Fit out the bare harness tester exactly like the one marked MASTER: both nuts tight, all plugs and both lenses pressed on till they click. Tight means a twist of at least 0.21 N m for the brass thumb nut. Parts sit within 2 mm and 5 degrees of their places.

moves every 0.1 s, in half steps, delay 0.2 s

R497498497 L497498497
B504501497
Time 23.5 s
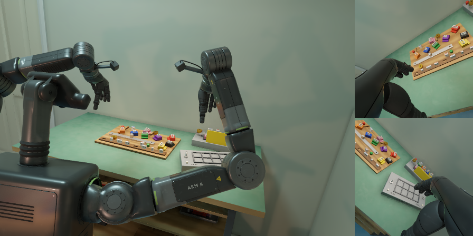C520 R523565446500600500511500599096t515488623i521606624m504606625r487607622l472604602e545581386 L425575484500600500489500401096t515512623i521394624m504394625r487393622l472396602e347551447

B515503490
B528505480
R499500510 B540507471
B549508466
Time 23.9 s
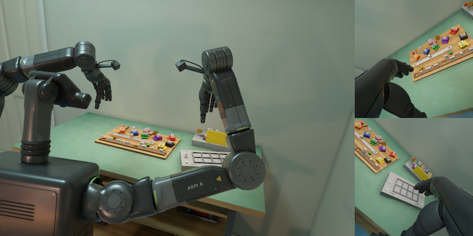C520 R525565446500600501513499599096t515488623i521606624m504606625r487607622l472604602e545581387 L427574486500600501487501401096t515512623i521394624m504394625r487393622l472396602e348551450

B553509463
L499498502 B550509464
B544508468
B535506475
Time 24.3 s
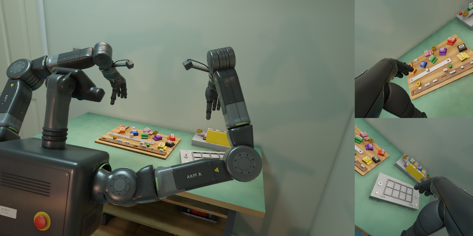C520 R533566458500600500523500597096t515488623i521606624m504606625r487607622l472604602e546581393 L439575507500600499477499403096t515512623i521394624m504394625r487393622l472396602e356551475

B522504484
hold
hold
hold
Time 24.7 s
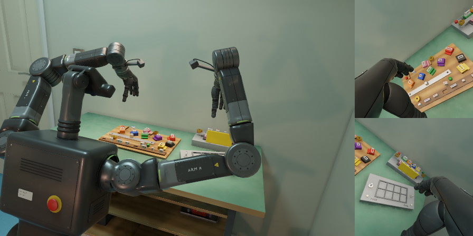C520 R538566462500600500529501596096t515488623i521606624m504606625r487607622l472604602e548581398 L448575518500600499471499404096t515512623i521394624m504394625r487393622l472396602e365550494

hold
hold
hold
hold
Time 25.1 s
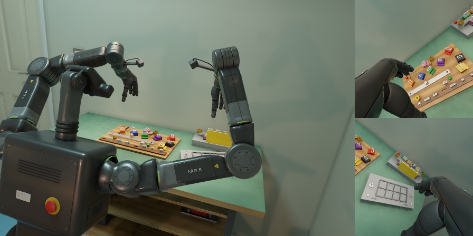C520 R538565461500600500529500596096t515488623i521606624m504606625r487607622l472604602e548581398 L448574516500600500471500404096t515512623i521394624m504394625r487393622l472396602e364550494

hold
hold
hold
hold
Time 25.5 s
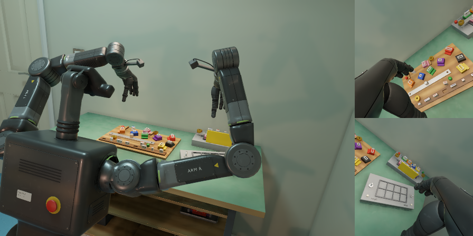C520 R538565461500600500529500596096t515488623i521606624m504606625r487607622l472604602e548581398 L448574516500600500471500404096t515512623i521394624m504394625r487393622l472396602e365551495

hold
Rr500497501
Ri501500500m501500500r500476499l501488505
Ri502500500m502500500r501442481l505457504
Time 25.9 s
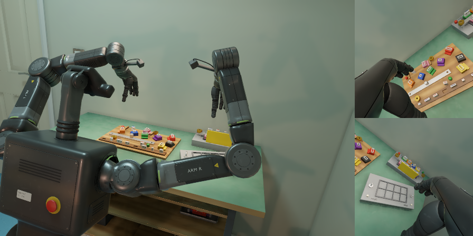C520 R538565462500600500529500596096t515488623i521606624m504606625r487607622l472604602e548581398 L448575517500600500471500404096t515512623i521394624m504394625r487393622l472396602e365551495

Rr502439455l507437481
Ri502500500r503460449l506449455
Rl502476457
Rr501499487l500498476
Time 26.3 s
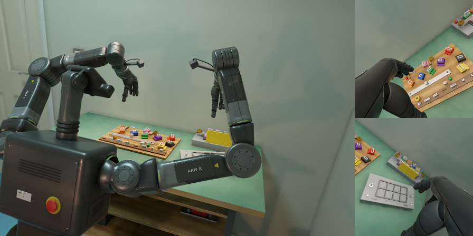C520 R538565462500600500529500596096t515488623i523605624m506606625r489544593l477550598e548581398 L448575517500600500471500404096t515512623i521394624m504394625r487393622l472396602e365551495

Rl501500494
Rr500500496l501500496 L491498495
L469498485
Rr500500498 L446496472
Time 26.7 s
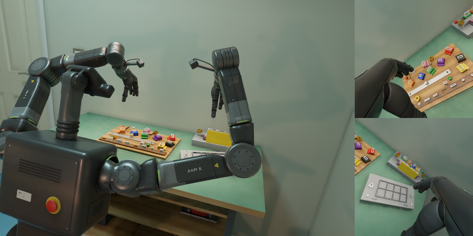C520 R538565462500600500529500596096t515488623i524605624m506606625r490540570l479539563e548581398 L448575517500600500471500404096t515512623i521394624m504394625r487393622l472396602e365551495

Rr500500499 L423496464
L413498459
L406498454
L405498451e416506481
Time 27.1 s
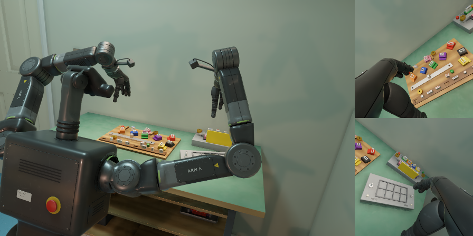C520 R538565462500600500529500596096t515488623i524605624m506606625r490540567l479539560e548581398 L437575511500600500471500404096t515512623i521394624m504394625r487393622l472396602e356551494

L406498454e419508478
L412498456e425510478
L424498463
L440498470
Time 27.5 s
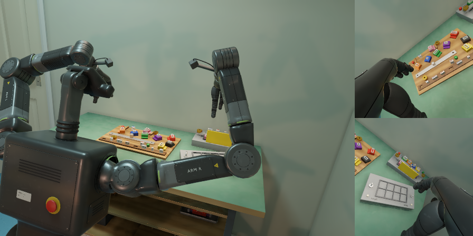C520 R538565461500600500529500596096t515488623i524605624m506606625r490540566l479539560e548581398 L418575503500600500471500404096t515512623i521394624m504394625r487393622l472396602e339553491

L466498484
hold
hold
hold
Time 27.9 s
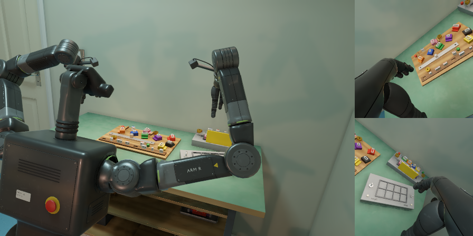C520 R538565462500600500529500596096t515488623i524605624m506606625r490540566l479539560e548581398 L409575498500600500471500404096t515512623i521394624m504394625r487393622l472396602e329555489

hold
hold
L496498499
L494496498
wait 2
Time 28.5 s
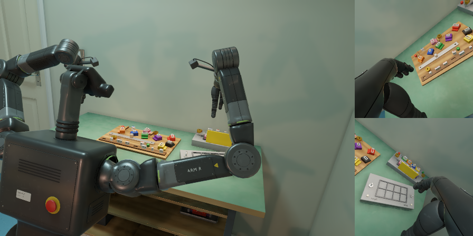C520 R538565461500600500529500596096t515488623i524605624m506606625r490540566l479539560e548581398 L409574498500600500471500404096t515512623i521394624m504394625r487393622l472396602e329555489

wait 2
R496498499
R493498502501500503500
R487500506502502507500
R482500509502502511500
R478502514504504514500
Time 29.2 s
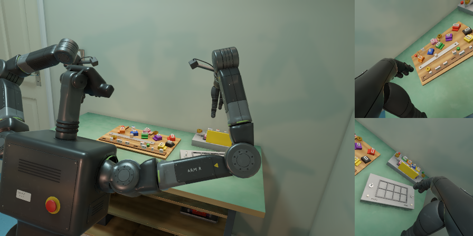C520 R537565462499600500529500596096t515488623i524605624m506606625r490540566l479539560e548581398 L408574498500600500471500404096t515512623i521394624m504394625r487393622l472396602e329555488

R473502516502504518500
R468504518503506520500
R463504521504506525500
R458504523502508530500
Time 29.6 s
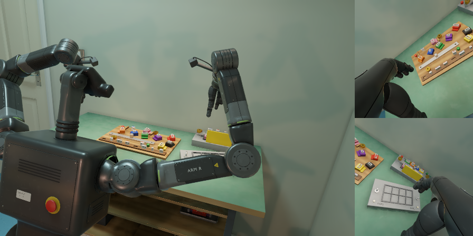C520 R533566465490599502531501595096t515488623i524605624m506606625r490540566l479539560e548581399 L408574498500600500471500404096t515512623i521394624m504394625r487393622l472396602e329555488

R455504524501508534500
R448504526499510538500
R444502527498512542500
R440500525496512547500
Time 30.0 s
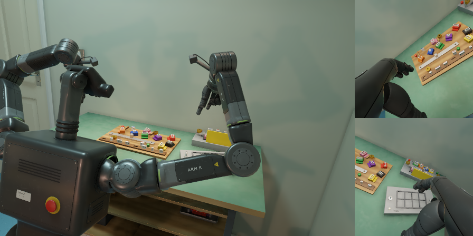C520 R525567469471596504535507593096t515488623i524605624m506606625r490540566l479539560e548582400 L408574498500600500471500404096t515512623i521394624m504394625r487393622l472396602e329555488

R436500524493514550500
R435498522488516553500
R433494521484516558500
R433490521480518563500
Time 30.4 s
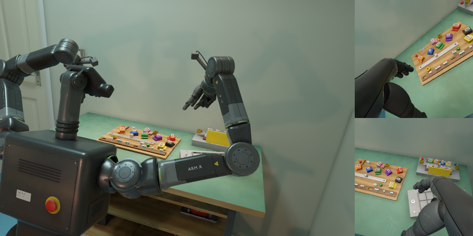C520 R513568475443582506539521590096t515488623i524605624m506606625r490540566l479539560e549583402 L408574498500600500471500404096t515512623i521394624m504394625r487393622l472396602e329555488

R434488519474520567500
R435486517467520569500
R437482516460520571500e503518522
R441480517453520572500
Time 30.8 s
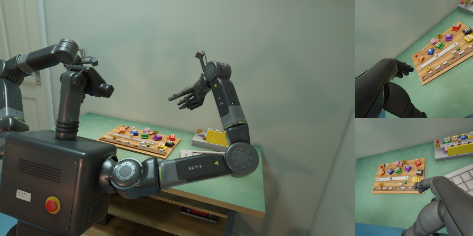C520 R499566480415553505535548580096t515488623i524605624m506606625r490540566l479539560e549585405 L408574498500600500471500404096t515512623i521394624m504394625r487393622l472396602e329555488

R447478517446520574500
R452476517440520574500
R459474515432518573500 L497498497
R464474517425516575500e503518516
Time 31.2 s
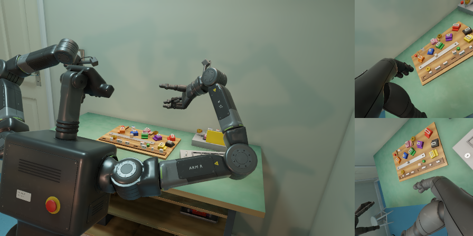C520 R487560484401507509511582556096t515488623i524605624m506606625r490540566l479539560e550589408 L408574498500600500471500404096t515512623i521394624m504394625r487393622l472396602e329555488

R470478519418514575500e500524519
R477480524412510575500e502528520
R483482524406506573500
R488488523403502572500
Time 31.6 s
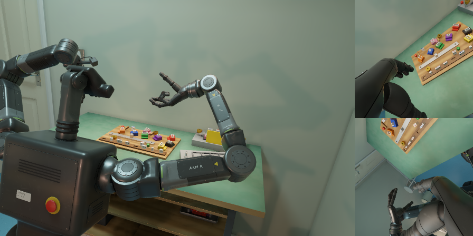C520 R480554488410466528468594511096t515488623i524605624m506606625r490540566l479539560e550592411 L408574498500600500471500404096t515512623i521394624m504394625r487393622l472396602e329555488

R491492525398496572500e501524509
R496496528394492573500e501532515
R498500529394488571500
R502506530392484570500
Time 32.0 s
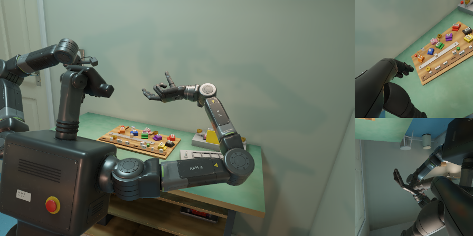C520 R479551495433455559427555459096t515488623i524605624m506606625r490540566l479539560e550596413 L408574498500600500471500404096t515512623i521394624m504394625r487393622l472396602e329555488

R504504531392478572500e499524510
R503498552392478578500e494528528
R494482600411488579500e485522567
R479472643437508565500e470508602
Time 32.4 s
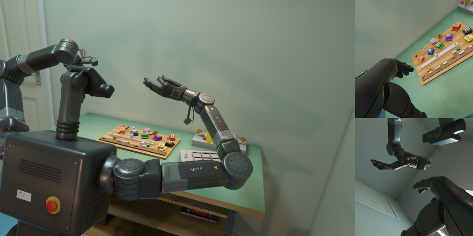C520 R480553502443477579425475439096t515488623i524605624m506606625r490540566l479539560e550601415 L408574498500600500471500404096t515512623i521394624m504394625r487393622l472396602e329555488

R463476665452522547500e459498617
R448490660456526533500e445492619
R435512649453524524500e439492612
R424528632450522516500e431488605
